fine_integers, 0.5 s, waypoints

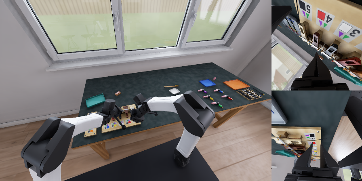R 363 -141 53, 15 49 -86, -98 21 -6, 25. L 466 -52 73, 67 -43 -61, -9 77 -64, 0. Camera 32 -25 710, 69 -22 -69, -30 -95 0
36348,-14101,5303,-16906,20518,4074,2473,46634,-5185,7322,-4220,23156,-7934,0

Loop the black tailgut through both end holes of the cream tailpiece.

35518,-13936,5030,-25343,13455,2497,2473,46613,-5194,7345,-4214,23143,-7949,0
